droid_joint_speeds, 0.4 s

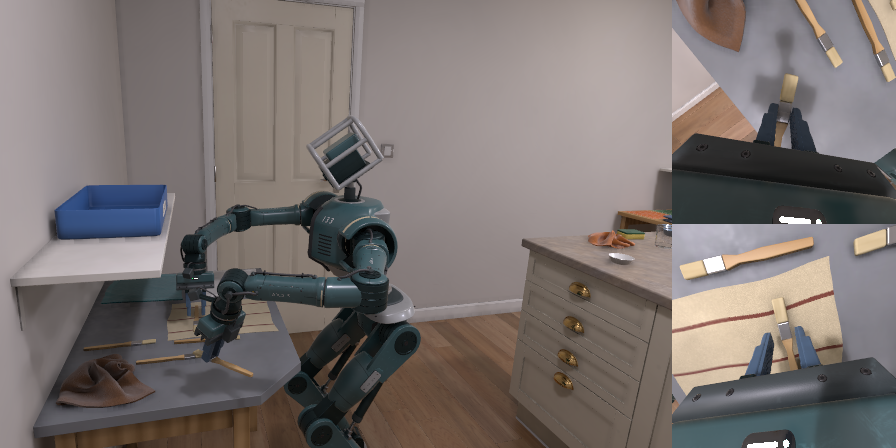R joints 87 11 -92 72 93 -77 -28, 527 19 805, 2 19 -98, 100 -5 1, 31. L joints 86 71 -85 93 99 -72 -30, 506 361 846, 24 -29 -93, -77 -64 0, 19. Torso joints 267. Base. Camera 565 1397 1426, -32 -92 -24, -95 32 4

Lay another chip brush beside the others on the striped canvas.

[0.03, -0.06, -0.01, 0.17, -0.13, 0.05, 0.84, 0.72, 0.00, 0.00, 0.00, 0.00, 0.00, 0.00, 0.00, 0.87, 0.000, 0.000, 0.000, 0.000]
